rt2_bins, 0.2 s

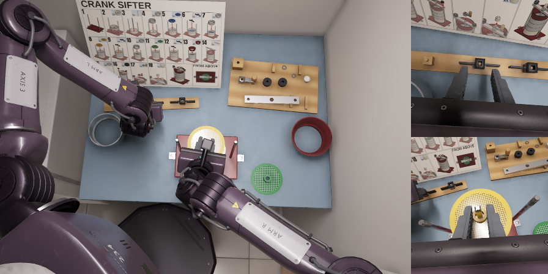R 408 135 208, 54 45 -71, 63 -78 -1, 21. L 371 371 77, 34 41 -85, 77 -63 0, 36. Base. Camera 272 -22 1109, 16 18 -97, 75 -66 0

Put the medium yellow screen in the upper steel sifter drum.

0 128 128 97 128 128 128 255 128 128 128 128 128 128 173 128 128 128
